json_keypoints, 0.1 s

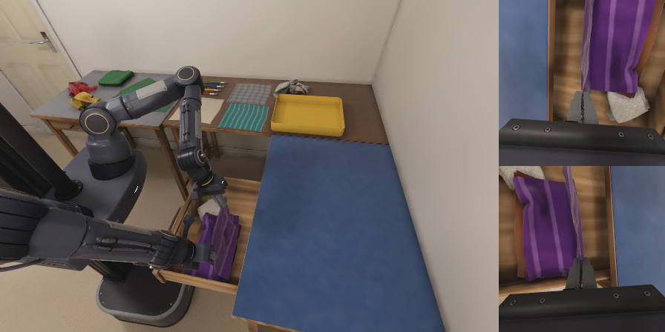R 499 -122 846, 34 33 -88, 94 -4 35, 2. L 496 68 865, 34 -7 -94, -94 4 -34, 2. Base. Camera 701 -415 1589, -13 68 -72, 99 14 -5
{"right": {"points": [458.5, -162.1, 951.3, 489.0, -121.9, 841.9, 509.4, -122.8, 849.4]}, "left": {"points": [455.4, 75.8, 977.5, 485.7, 68.2, 861.1, 506.2, 67.4, 868.5]}, "base": [0.0, 0.0, 0.000]}

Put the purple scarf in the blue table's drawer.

{"right": {"points": [449.0, -161.4, 943.6, 480.5, -121.3, 834.5, 499.6, -122.1, 841.6]}, "left": {"points": [445.2, 75.5, 968.8, 474.8, 67.9, 852.2, 496.7, 67.1, 860.2]}, "base": [0.1, 0.0, 0.000]}
